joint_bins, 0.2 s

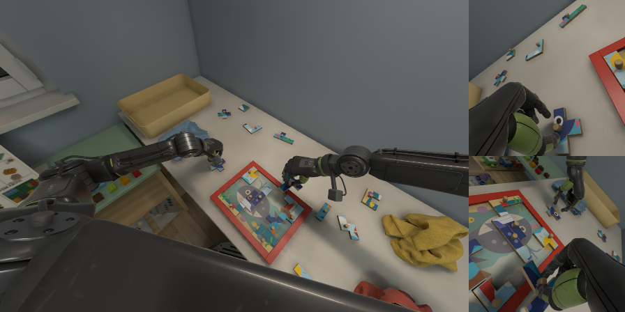R joints 98 49 -126 115 95 -24 -21, 396 -117 85, 2 1 -100, 24 97 1, 1, tips 15 34 124, 16 57 125, 6 44 71, -10 41 63, -21 39 57. L joints 37 53 -59 117 33 -62 43, 451 187 46, 1 0 -100, -95 30 -1, 14, tips 15 -27 125, 15 -67 126, 6 -44 74, -10 -40 66, -21 -39 59. Torso joints 408. Base. Camera 93 18 607, 57 14 -81, 24 -97 0

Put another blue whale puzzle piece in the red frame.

112 123 149 121 166 99 57 0 128 128 128 128 128 128 128 128 128 128 128 128 128 128 128 127 128 128 127 127 129 128 37 128 128 128 128 128 128 128 128 128 128 128 128 128 128 128 129 128 128 128
